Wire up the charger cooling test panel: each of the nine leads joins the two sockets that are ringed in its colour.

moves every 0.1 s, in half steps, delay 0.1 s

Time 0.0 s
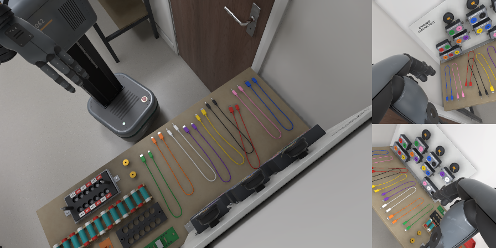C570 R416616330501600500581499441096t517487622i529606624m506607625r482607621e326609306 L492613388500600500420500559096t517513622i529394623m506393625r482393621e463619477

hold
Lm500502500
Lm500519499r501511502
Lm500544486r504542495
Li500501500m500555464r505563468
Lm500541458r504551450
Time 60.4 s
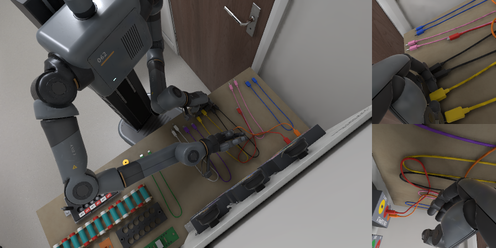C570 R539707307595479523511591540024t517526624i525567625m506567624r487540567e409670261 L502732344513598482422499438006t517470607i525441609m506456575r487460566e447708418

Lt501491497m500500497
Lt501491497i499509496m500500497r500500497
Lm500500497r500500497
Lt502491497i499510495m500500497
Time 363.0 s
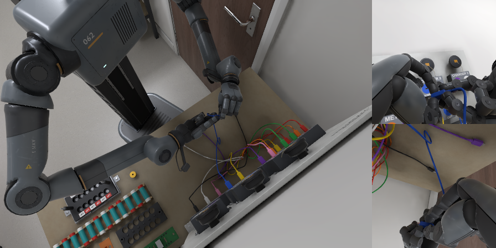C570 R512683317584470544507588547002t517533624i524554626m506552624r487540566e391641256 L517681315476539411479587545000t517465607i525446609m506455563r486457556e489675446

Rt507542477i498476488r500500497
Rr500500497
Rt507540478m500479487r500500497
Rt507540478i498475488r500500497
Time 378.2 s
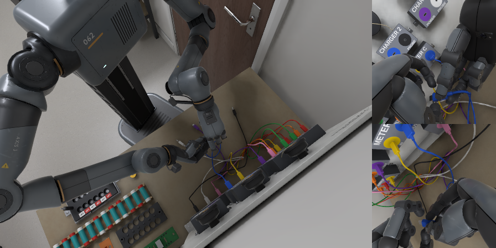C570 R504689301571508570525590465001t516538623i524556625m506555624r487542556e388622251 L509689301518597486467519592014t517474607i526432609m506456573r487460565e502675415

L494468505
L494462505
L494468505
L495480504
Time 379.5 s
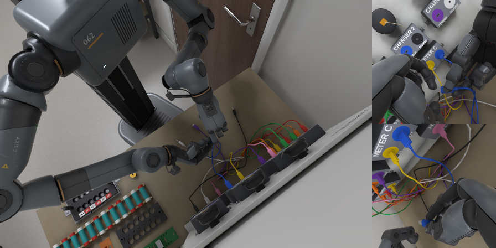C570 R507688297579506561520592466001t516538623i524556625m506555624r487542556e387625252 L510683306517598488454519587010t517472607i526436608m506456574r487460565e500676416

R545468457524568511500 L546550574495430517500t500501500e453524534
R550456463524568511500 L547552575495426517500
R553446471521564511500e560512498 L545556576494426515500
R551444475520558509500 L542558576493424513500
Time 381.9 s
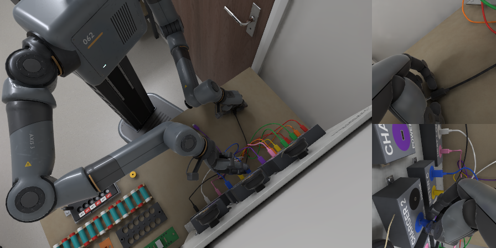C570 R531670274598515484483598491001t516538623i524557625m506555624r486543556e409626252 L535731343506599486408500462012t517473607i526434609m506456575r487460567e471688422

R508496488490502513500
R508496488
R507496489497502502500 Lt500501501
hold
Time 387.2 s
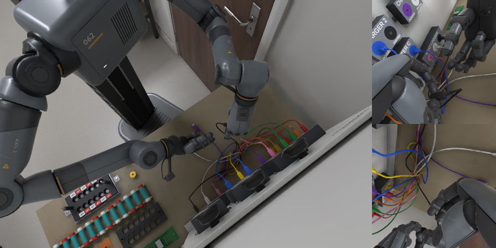C570 R507682301591487540509599512024t517526623i525567625m506567625r487540566e381632254 L523684309493599511514491598001t517467607i525445609m506455563r486457556e512666408

L500498500500502500500t502495498i500506497
L498500501t502496498i500505497
hold
hold
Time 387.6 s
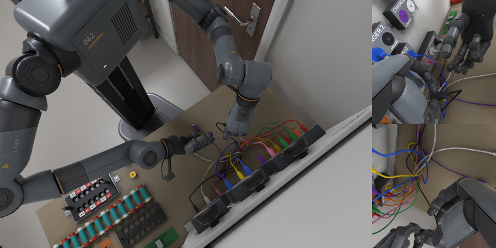C570 R507682301591487540509599512024t517526623i525567625m506567625r487540566e381632254 L523683308493599510519491598001t517467607i525445609m506455563r486457556e512666407

L500500500
R502500503
R508500507500502497500
R518502516499504496500
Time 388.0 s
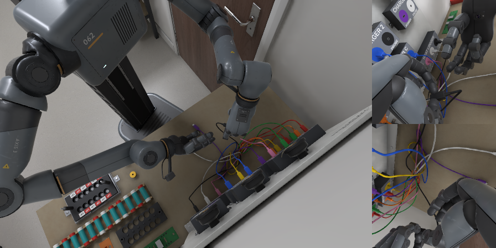C570 R507682301591487540509599512024t517526623i525567625m506567625r487540566e382632254 L523683308492599511519491598001t517468607i525445609m506455563r486457556e512666407

R530504525499506496500
R536504530498506494500
R536504530499506496500
R533500525500504497500
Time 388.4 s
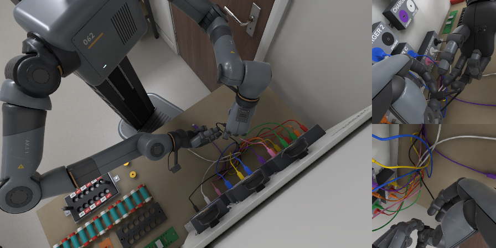C570 R514683306592484536514599510024t517526623i525567625m506567625r487540566e385642257 L523683308493599511519491598001t517468607i525445609m506455563r486457556e512666407

R526496520500502497500
R518496514
R509498508
R504500505
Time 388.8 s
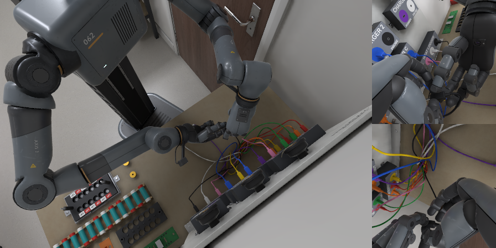C570 R519682310592482535515598510024t517526623i525567625m506567625r487540566e391648258 L523683308493599511519491598002t517468607i525445609m506455563r486457556e512666407

hold
hold
hold
Rt500504500i499495500m500495500
hold
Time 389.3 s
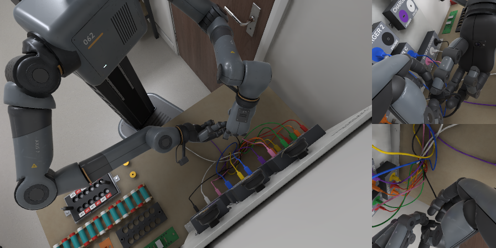C570 R519682310592482535515598510024t517526623i525567625m506567625r487540566e391648259 L523683308493599511519491598002t517468607i525445609m506455563r486457556e512666407

R502500499t500504500i499494500m500495500
Rt500503501i499494500m500495500
Rt500503501i499494500m500495500
Rt500504500i499494500m500495500
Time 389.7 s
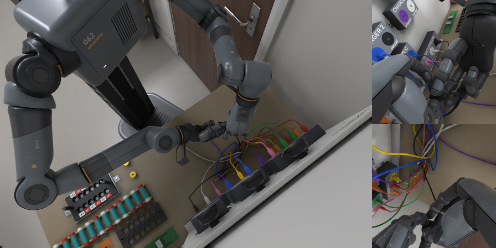C570 R519682310592482535515598510012t517531624i525559625m506560625r487540566e391648258 L523683308492599511519491598002t517468607i525445609m506455563r486457556e512666407

Rt500506500i499494500m500494500
Rt500506500i500498500m500494500
Rt500502499i500496499m500498499
Rt502518494i499488496m500491495r500500499
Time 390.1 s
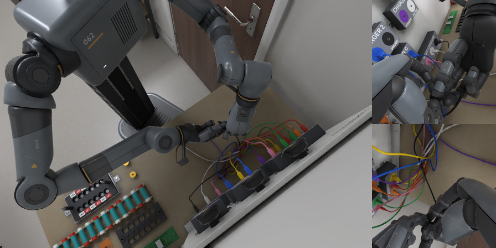C570 R519682310592482535515598510006t516534625i524556626m506556626r487540566e391648258 L523683308492599511519491598002t517468607i525445609m506455563r486457556e512666407

Rt504532486i498481492m500484491r500500497
Rt506540479i498476489m500480488
Rm500481489r500500497
Rt506539480r500500497
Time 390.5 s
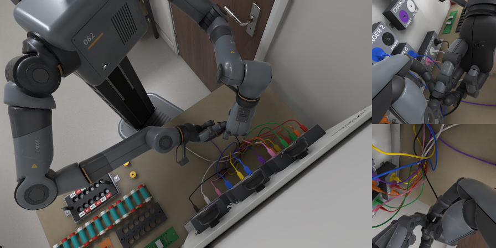C570 R519682310592482535515598510002t516536624i524555625m506555625r487540564e391648258 L523683308492599511519491598002t518468607i525445609m506455563r486457556e512666407

Rr500500497
Rr500500497
hold
Rr500501497
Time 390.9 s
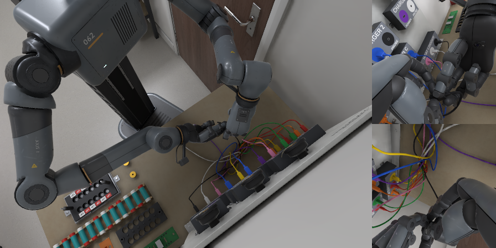C570 R519682310592482535515598510002t516536624i524554626m506555625r487540560e391648258 L523683308492599511519491598002t517468607i525445609m506455563r486457556e512666407

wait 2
Rr500501499
hold
R501498504
hold
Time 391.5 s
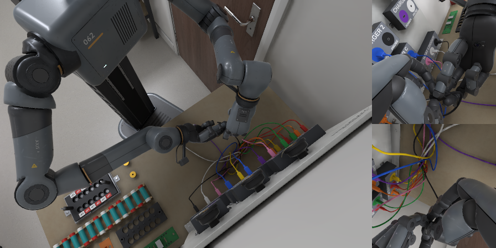C570 R519682310592482535515598510002t516536624i524555626m506555625r487542557e391648258 L523683308492599511519491598002t517468607i525445609m506455563r486457556e512666407

hold
R501498502500500500500 Lt501493498i499505497
Lt501492497i499506496
Lt501493498i499505497
Lt501498499i500502499
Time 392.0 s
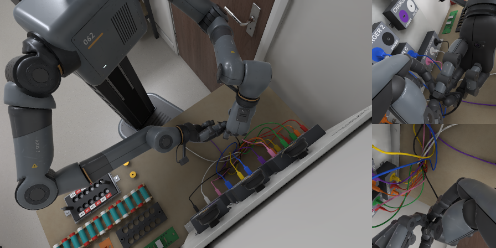C570 R519682310592482535515598510002t516536624i524554626m506555625r487542557e392648258 L523683308492599511519491598002t517468607i525445608m506455563r486457556e512666407

Lt500501500i500499500
Lt500502500i500498500
Lt500502500i500497500
Lt500503500i500497500
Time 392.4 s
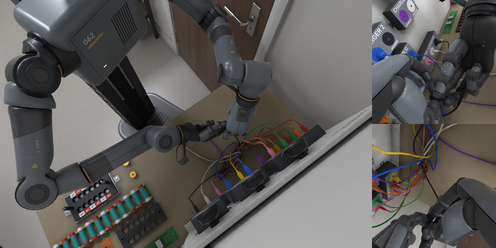C570 R519682310592482535515598510002t516536624i524554626m506555625r487542557e392648258 L523683308492599511519491598004t517470607i525445608m506455563r486457556e512666407

Lt501506500i501492500m500500502r500501502
Lt501507501i501491501m500501505r500501505
Lt501504501m500500506r500502506
Lt500499500m500500506r500502506
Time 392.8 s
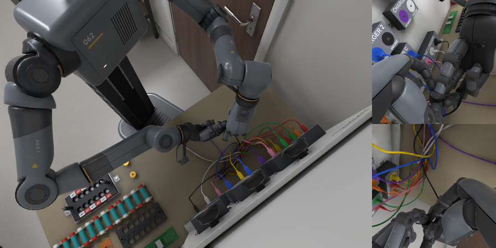C570 R520682311592482535515598510002t515536624i524554626m506555625r487542557e392648258 L523683308492599511519491598013t517476607i525437608m506455565r487458559e512666407

Lt500496500i500499500m500500506r500501505
L500496500m500501505
L500492500r500500502
L502476499
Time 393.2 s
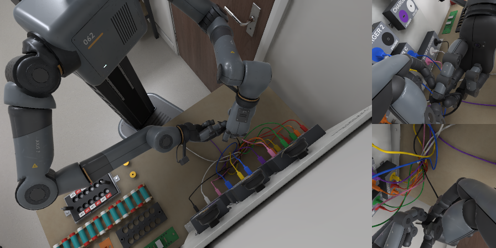C570 R520682310592482535515598510002t515536624i524554626m506555625r487542557e392648258 L523683308492599511519491598013t518474607i526434609m506456573r487460565e512666407

L502464496r500500501
L503462495
L502470496
L502486499
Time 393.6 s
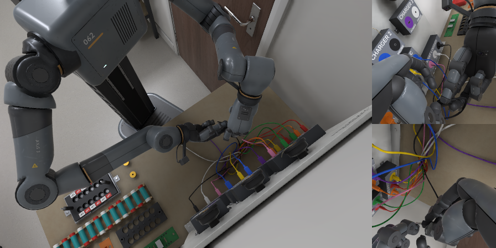C570 R520682310592482535515598510002t515536624i524554626m506555625r487542557e392648259 L523677308493599510519491598012t518473608i526434609m506456574r487460567e514663405

hold
hold
hold
R491502489498506501500 L500504503491494502500t499501500
